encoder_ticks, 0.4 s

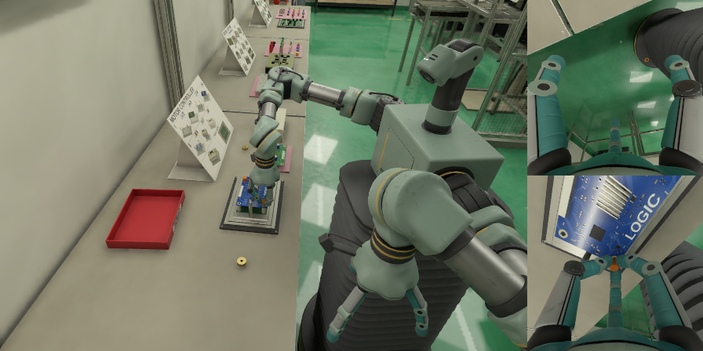R joints 98 34 -105 116 -116 93 64, 432 -134 83, 0 0 -100, -98 19 0, 8, tips 0 -12 146, 10 4 146, -11 7 146. L joints 149 77 -113 122 -119 147 -101, 299 397 311, 0 0 -100, 0 -100 0, 142, tips 0 82 147, 71 -41 147, -71 -41 147. Torso joints 357. Base. Camera 504 694 823, -7 -79 -61, -100 7 1
3167,2439,851,3371,727,3101,2778,8,0,-12,146,10,4,146,-11,7,146,3738,2922,766,3432,690,3720,898,142,0,82,147,71,-41,147,-71,-41,147,357,0,0,2048

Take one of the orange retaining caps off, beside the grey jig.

3198,2441,865,3373,754,3125,2763,7,0,6,135,-13,-7,130,11,-9,130,3738,2922,766,3432,690,3720,897,142,0,82,147,71,-41,147,-71,-41,147,357,0,0,2048
